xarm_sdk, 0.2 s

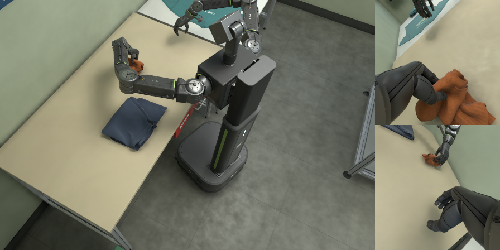R 535 -152 916, 0 1 -100, 44 90 0, 38, tips 13 14 104, 18 65 105, 3 64 105, -10 65 102, -24 67 92. L 569 195 869, -10 10 -99, -33 93 13, 9, tips 13 -20 105, 18 -42 106, 2 -41 107, -11 -40 103, -23 -73 92. Base. Camera -481 847 2158, 35 -39 -86, -69 -72 5
right.set_servo_cartesian([535.3, -152.3, 915.5, 179.8, -0.4, 153.9])
right.set_gripper_position(400)
right.move_thumb(12.6, 13.9, 104.2)
right.move_index(17.6, 64.7, 105.0)
right.move_middle(3.2, 64.3, 104.9)
right.move_ring(-10.2, 64.7, 102.4)
right.move_little(-23.5, 66.9, 91.8)
left.set_servo_cartesian([569.0, 194.8, 868.9, 172.5, -3.7, -160.1])
left.set_gripper_position(93)
left.move_thumb(12.9, -20.0, 104.9)
left.move_index(18.0, -42.2, 105.5)
left.move_middle(2.5, -40.8, 106.5)
left.move_ring(-11.1, -40.4, 103.4)
left.move_little(-22.9, -73.4, 92.2)
base.move(0.0, 0.0, 0.0)

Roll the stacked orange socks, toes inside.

right.set_gripper_position(396)
right.move_thumb(12.4, 14.4, 104.1)
right.move_middle(3.1, 64.2, 105.0)
right.move_ring(-10.1, 64.6, 102.4)
right.move_little(-23.4, 66.9, 91.8)
left.set_servo_cartesian([564.7, 205.3, 880.0, 179.9, -3.8, -159.5])
left.set_gripper_position(2)
left.move_thumb(16.8, -58.2, 87.9)
left.move_index(15.0, -20.7, 94.4)
left.move_middle(4.8, -28.8, 99.6)
left.move_ring(-10.7, -38.5, 102.5)
left.move_little(-22.6, -73.3, 92.6)
base.move(-0.1, 0.0, 0.0)
